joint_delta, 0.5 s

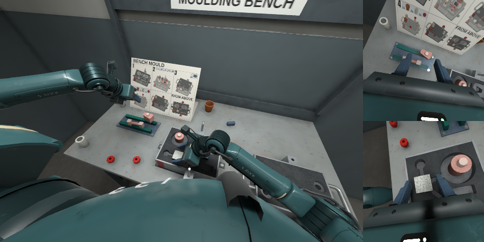R joints 37 14 -68 102 -127 64 -20, 347 124 82, 0 64 -77, 100 1 0, 61. L joints 74 85 -81 123 -123 62 55, 462 382 222, 57 8 -82, 15 -99 1, 56. Torso joints 436. Base. Camera 104 26 582, 63 22 -74, 33 -95 0

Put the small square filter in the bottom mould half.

R511501507515506518516502 L500500500500500501500500
